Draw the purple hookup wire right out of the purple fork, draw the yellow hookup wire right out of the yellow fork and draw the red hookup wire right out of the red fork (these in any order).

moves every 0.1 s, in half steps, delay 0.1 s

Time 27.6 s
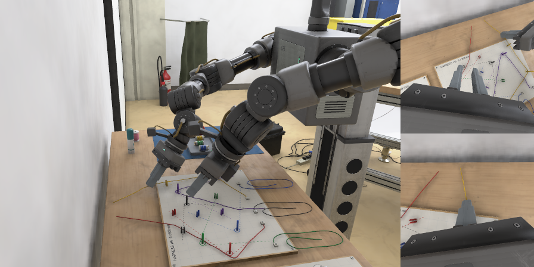C523 R465630464447580471452500588000e507569547 L498603414450584520537500593022e584516380

R490468537500508500500
R487490537500508500500
hold
R498500506
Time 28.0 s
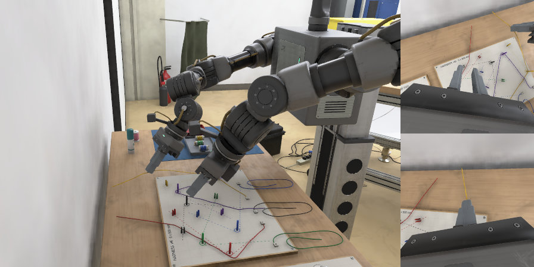C523 R463622470446580473456500590000e504566551 L498603414450584520537500593022e584516380

hold
hold
hold
R498500506
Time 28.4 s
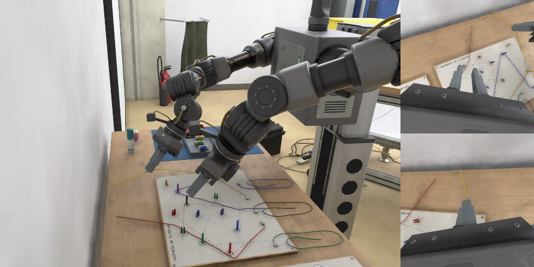C523 R463622471446580474457500590000e503566552 L498603414450584520537500593022e584516380

R493502522500504500500
R486508539500508500500
R483534537500512500500
R486560522500512500500
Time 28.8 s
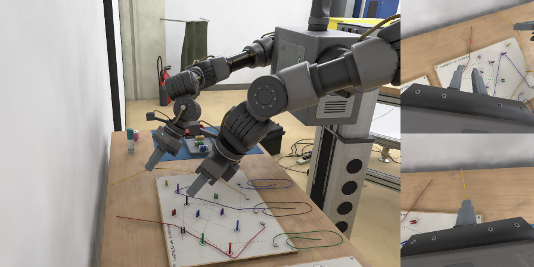C523 R462623474445580475459500591000e502567554 L498603414450584520537500593022e584516380

R491564506
R496546499
R500524500
hold
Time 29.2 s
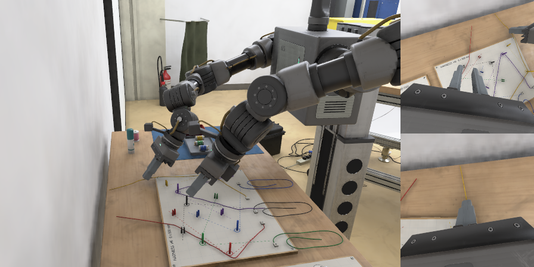C523 R460634477444580478464500593000e503572555 L498603414450584520537500593022e584516380

hold
R500500500
hold
hold
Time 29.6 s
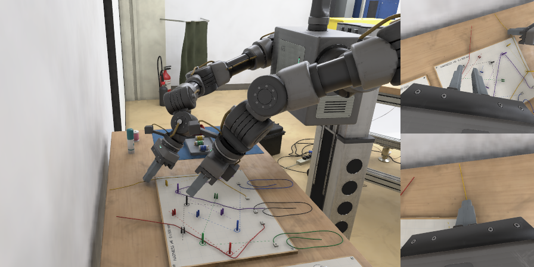C523 R460635477444580478464500593000e503573555 L498603414450584520537500593022e584516380

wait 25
R500500500500500500522
R500498500
hold
hold
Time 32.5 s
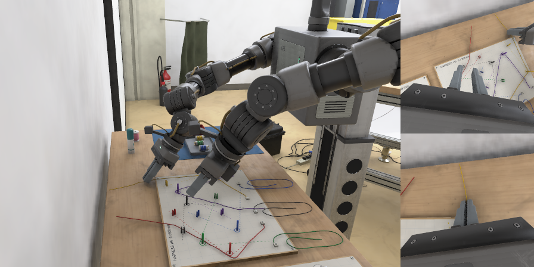C523 R460635477444580478464500593011e503573555 L498603414450584520537500593022e584516380

R500496500
R500480500
R500460500
R502438504500490500500
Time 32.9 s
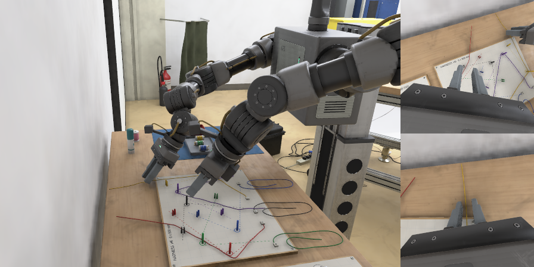C523 R460634477444580478464500593022e503572555 L498603414450584520537500593022e584516380

R508426510501478498500
R517426528502468497500
R528436545502466497500
R533446558501466498500e463464581
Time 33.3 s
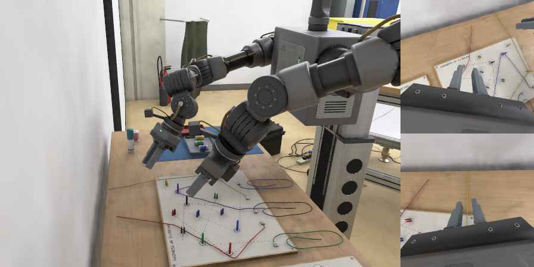C523 R461620479448580472452500588022e499566560 L498603414450584520537500593022e584516380

R538454561502468497500e464450584
R534462554504472498500e471442569
R529472543502478497500e481448554
R517484525502486497500
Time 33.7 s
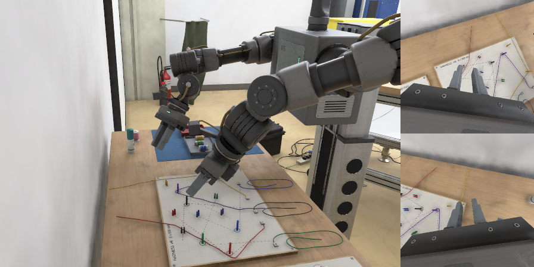C523 R468611490456581462435500576022e492558576 L498603414450584520537500593022e584516380

R507494512
hold
R500502500500500500500
hold
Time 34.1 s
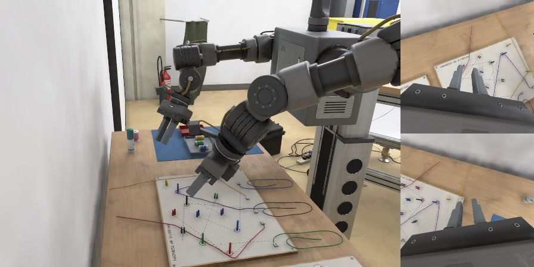C523 R470609493459582460430500572022e491554580 L498603414450584520537500593022e584516380

R502500501
hold
hold
hold
